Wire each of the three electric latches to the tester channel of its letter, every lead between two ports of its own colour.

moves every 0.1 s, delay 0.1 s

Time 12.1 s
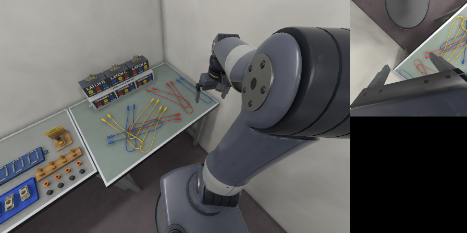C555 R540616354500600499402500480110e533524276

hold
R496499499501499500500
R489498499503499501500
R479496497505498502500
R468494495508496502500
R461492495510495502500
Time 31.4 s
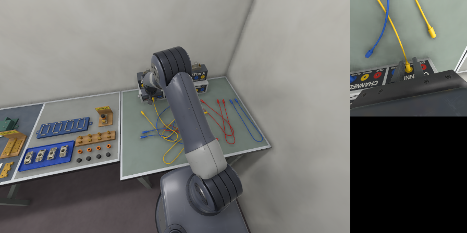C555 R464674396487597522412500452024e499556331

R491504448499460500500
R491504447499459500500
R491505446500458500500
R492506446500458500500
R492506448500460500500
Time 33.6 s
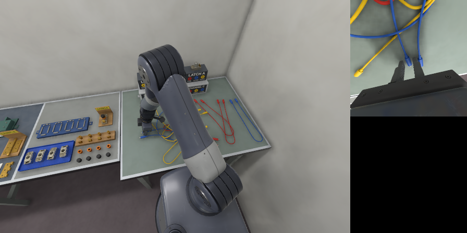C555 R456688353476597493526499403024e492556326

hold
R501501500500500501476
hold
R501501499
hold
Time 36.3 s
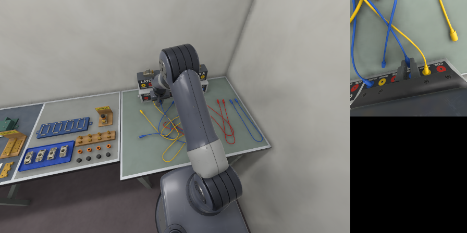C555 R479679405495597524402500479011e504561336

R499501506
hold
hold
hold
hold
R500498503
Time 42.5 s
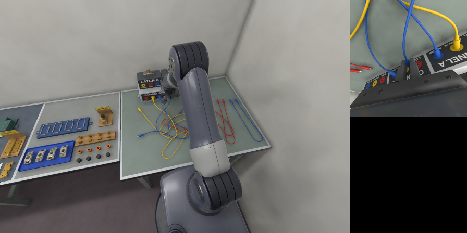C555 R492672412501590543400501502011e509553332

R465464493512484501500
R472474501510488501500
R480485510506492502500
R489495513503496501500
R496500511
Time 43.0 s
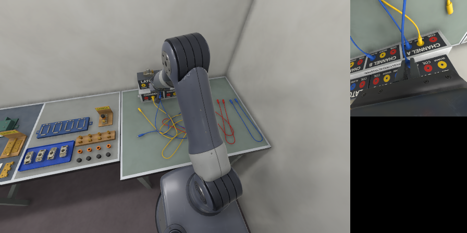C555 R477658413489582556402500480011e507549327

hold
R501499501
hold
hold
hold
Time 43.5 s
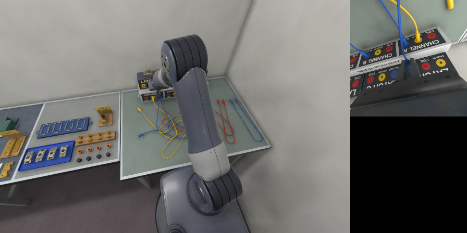C555 R476659415489582557402501480011e506550328

R500499503500500501500
R499499507
R499499511
R499498513
R499498512
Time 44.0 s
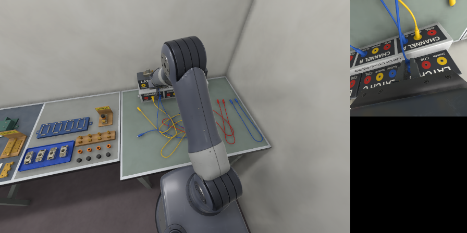C555 R476658420488582556402500480011e506552330

R499499510
R499499509
R499499510
R498499511
R498499511
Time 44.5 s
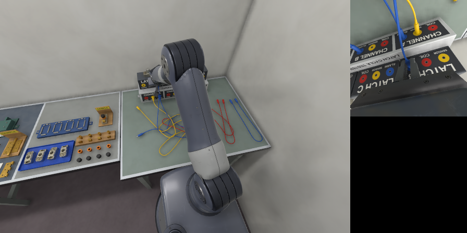C555 R475658424489582556402500480011e505555333

R499499508
R499499508
hold
hold
R500499504
R500499501502500501513
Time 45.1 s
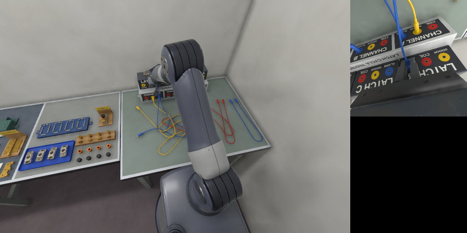C555 R475658424489583555402500480011e506554332

hold
R501499500
hold
R502498498
R502494494
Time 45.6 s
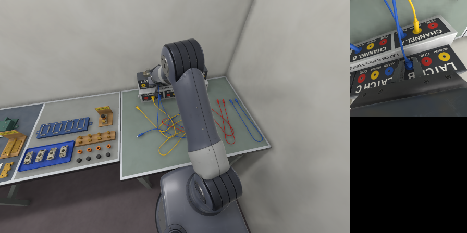C555 R475658424488582556402500480024e506554332

R504489486
R510486474500502500500
R517488463499505500500
R522494456498508500500
R527502455497511499500
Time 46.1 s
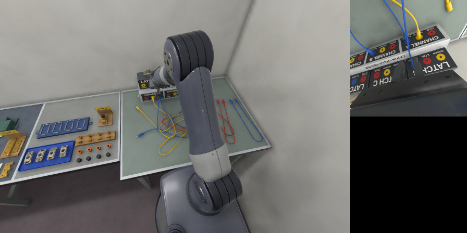C555 R483653406493583556401499489024e509544321

R534510463496517499500
R541514474494523500500
R549519486493530501500
R554522495492535502500
R556524499491537503500
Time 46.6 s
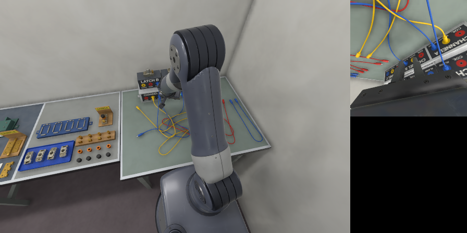C555 R505662396516588544406500534024e513543321

R554522499492537504500
R554522498493537505500
R553522498494537506500
R549521498495536506500
R545520499496533506500
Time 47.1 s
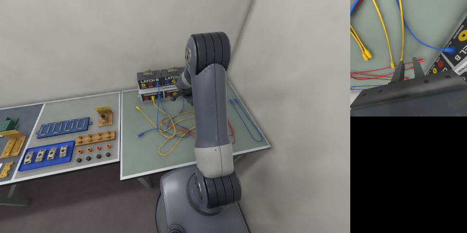C555 R533674395527595515451500587024e523552334

R534515499498524505500
R522509499499516503500
R510503499499508501500
hold
R500499499
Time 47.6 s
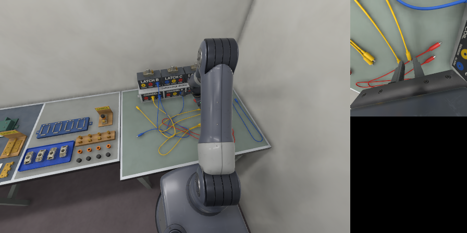C555 R544679395526597505476501597024e530556339

hold
hold
R503504500501502501500
R505509501501503501500
R505514502500503500500
R503517501500502500500
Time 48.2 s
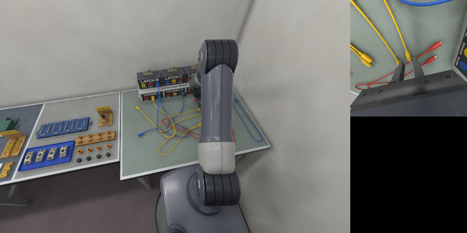C555 R545683395525597505480500598024e531559341

R502516500500501500500
R501512499
R500507499
hold
R500501500
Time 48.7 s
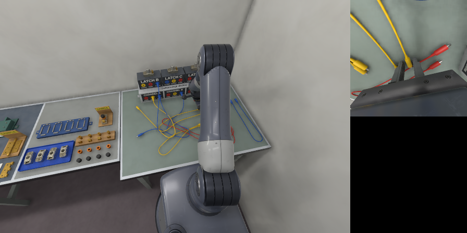C555 R546689395525597505481500598024e531562344

R500501500500500500476
hold
hold
hold
hold
hold
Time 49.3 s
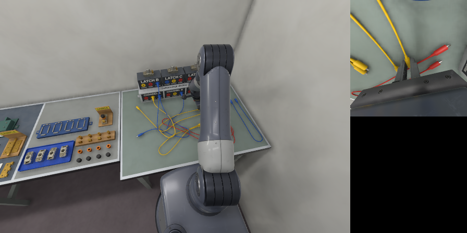C555 R546688396525597504481501598011e531563344

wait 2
R500495499
R500488500500499500500
R496479501500495500500
R491475501500488500500
R482478504500478500500
R474485506500470501500
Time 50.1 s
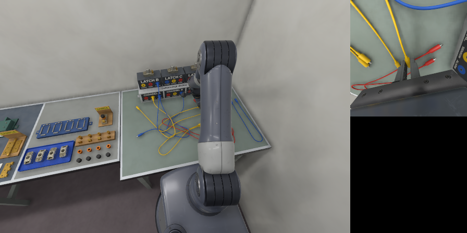C555 R543680397525597508467500595011e529556339

R469489507500465501500
R468491508500463500500
R467494508500462500500
R466497507500461501500
R466500507500461501500
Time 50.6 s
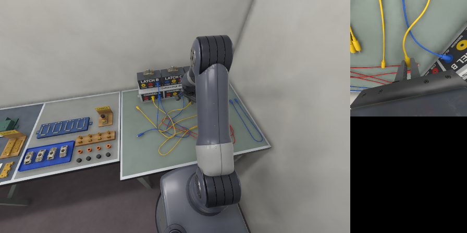C555 R525675401514597521415501553011e523553335

R466502507500461501500
R468503508500463500500
R470504509500467500500
R477506513500476501500
R484507517500485501500
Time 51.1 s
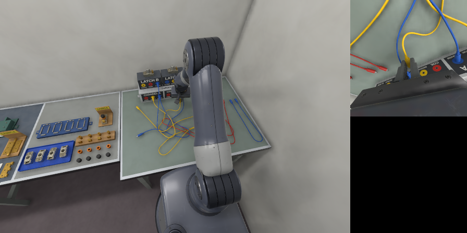C555 R507678407496597524401500486011e519557338

R492506515500493500500
R497504511501498500500
R499501505
R500499501
hold
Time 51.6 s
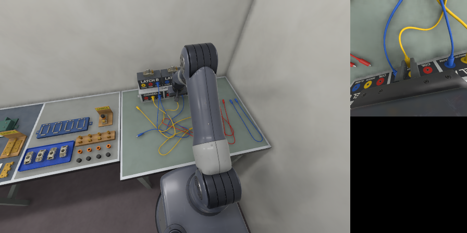C555 R505680413494597524402499480011e518561341

hold
hold
R500499503
R500499507
R499499510
R498498512
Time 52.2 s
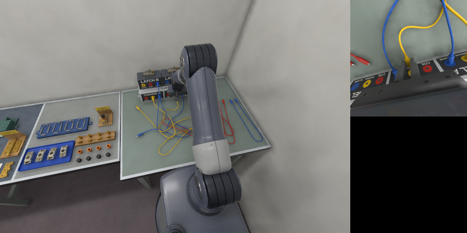C555 R504680415495597524402500480011e518563342

R498498511
R498499509
R499499509
R498500510
R498500511
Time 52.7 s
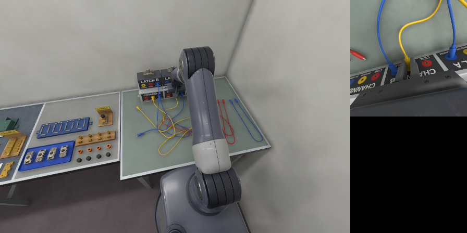C555 R503679420495597523402499480011e517566345

R498500511502500500500
hold
hold
R500500504
R500500501503500500513
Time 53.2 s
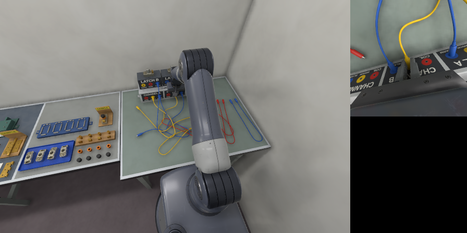C555 R503679421495597523402500480011e517566345

R501500500502500500500
R501500498
hold
R501498498
R502494494
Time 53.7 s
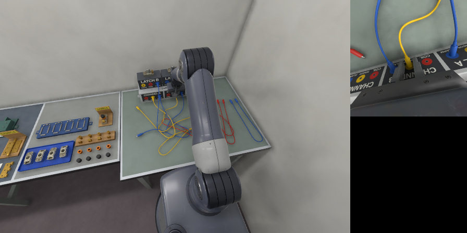C555 R503679421495597524402500480024e517566344

R506489489500499500500
R517487486500495500500
R530489486500491500500
R543496491500487501500
R551504496500484501500
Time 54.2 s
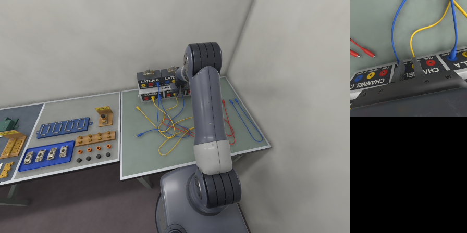C555 R513675415493597524405500470024e525559340

R553509499500483500500
R550510500500483500500
R537507500500487500500
R523504500500492499500
R511502499
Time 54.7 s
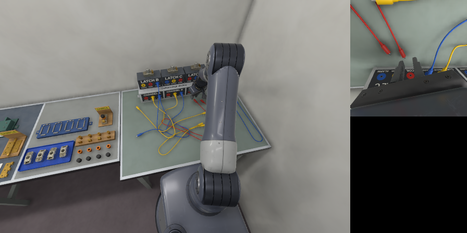C555 R538679415485597520417499444024e539562343

R504500499
hold
hold
hold
R500506500
R500514501501499500500
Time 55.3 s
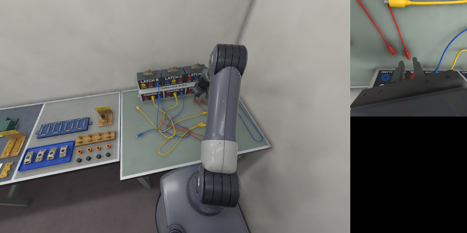C555 R539680415486597520417500444024e540563344

R500520501
R500520500
R500513499
R500506499
hold
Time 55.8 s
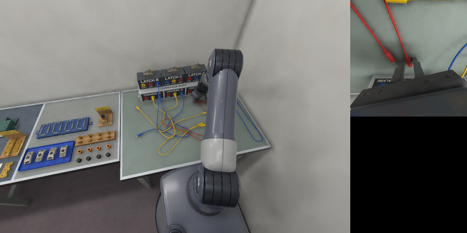C555 R539689415486597521418500443024e540568347

hold
R500500499500500501476
hold
R500500499500500500500
hold
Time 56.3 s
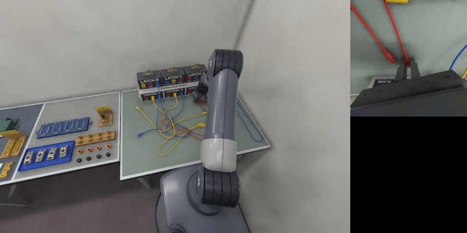C555 R539689415485597521418500443011e540568347

hold
hold
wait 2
R500494499
R499487498500501500500
R497476497500505500500
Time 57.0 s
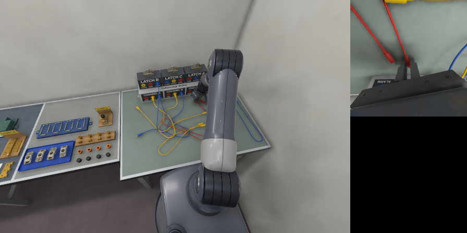C555 R538686415485597521417500444011e540567346

R494470496500511500500
R490476494500519500500
R487487494500525500500
R487498501500521500500
R489506509500513500500
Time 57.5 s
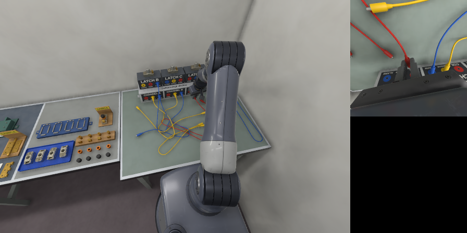C555 R534677413493597524404500471011e534559341

R494507512500507500500
R497504510
R499502505
hold
hold
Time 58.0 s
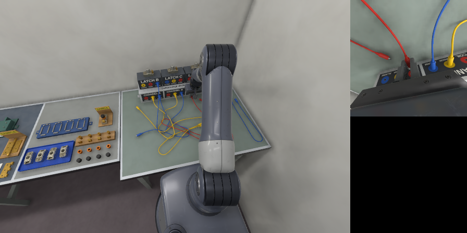C555 R531680418495597525402500480011e532563344

hold
hold
R500498503
R500497507
R499498511
R498499513
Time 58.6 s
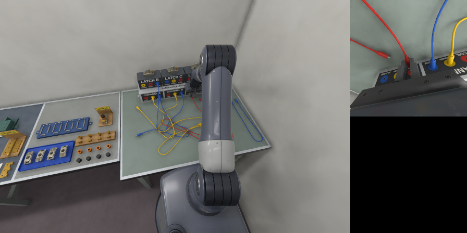C555 R531679420495597525402500480011e532564345

R498499511
R498498509501500500500
R498499509
R498499511
R498499512
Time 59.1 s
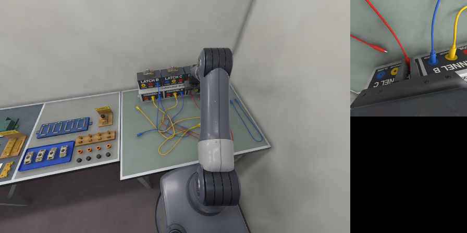C555 R530679426495597523402500480011e532568348

R498499513
hold
hold
R499499505
R500499501503500500513
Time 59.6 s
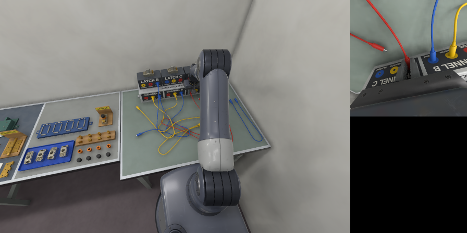C555 R530679427495597523402500480011e532568348

R500499500
hold
hold
R501498498
R502494493
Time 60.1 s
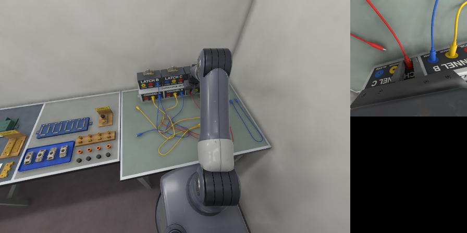C555 R530679426495597525402500480024e532567347

R506488488500498500500
R516485483500492500500
R526485479500484500500
R536490480500476500500
R541496485499472500500
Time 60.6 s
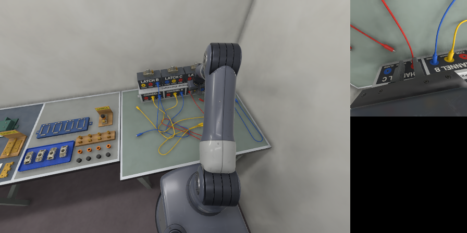C555 R540673417489597524409500458024e539559341

R534500490499477500500
R523500493500484500500
R510499496500492500500
R503499498
hold
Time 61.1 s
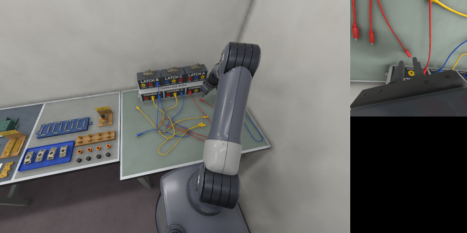C555 R551673414483597519423499436024e547560340

hold
hold
R497504503500493500500
R495509506500486500500
R495516506500484500500
R495520505500486500500
